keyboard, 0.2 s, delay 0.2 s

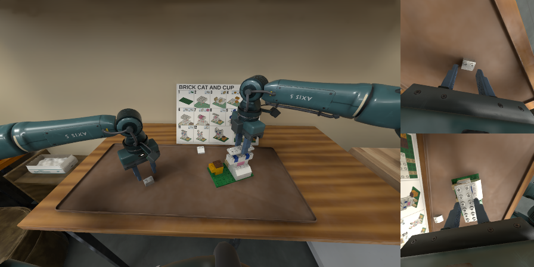R 148 315 367, 1 100 0, 34 -1 -94, 31. L -192 389 312, -1 100 0, -80 -1 -61, 42. Base. Camera 442, 0 57 82, 100 0 0

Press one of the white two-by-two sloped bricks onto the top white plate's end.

R> f2 x30 L> f4
